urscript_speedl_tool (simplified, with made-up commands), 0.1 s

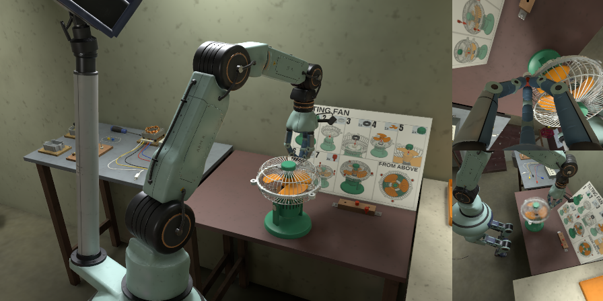R 200 608 1145, -4 99 -9, -47 -10 -88, 6, tips 0 -11 146, 9 6 147, -10 6 147. Base. Camera 797, -2 45 89, 100 5 0

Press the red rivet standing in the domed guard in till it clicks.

speedl(in_tool([0.005, 0.000, 0.012, 0.00, 0.00, 0.00]), a=5)
rq_move(242)
set_thumb([0.000, 0.000, 0.000])
set_index([0.000, 0.000, 0.000])
set_middle([0.000, 0.000, 0.000])
set_base([0.000, 0.000, 0.00])
